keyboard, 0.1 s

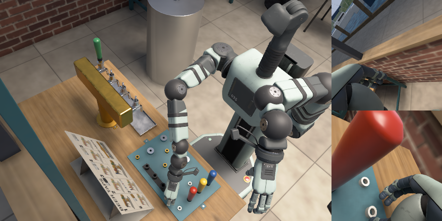R 110 1206 385, 0 100 0, -27 0 -96, 30, tips 12 18 104, 20 61 105, 5 60 105, -8 34 55. L 272 695 245, -1 100 0, 8 0 100, 81, tips 13 10 103, 18 -89 104, 3 -89 105, -11 -90 102. Base. Camera 1237, 5 81 58, 100 -7 0

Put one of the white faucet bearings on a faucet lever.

R> f2 w1
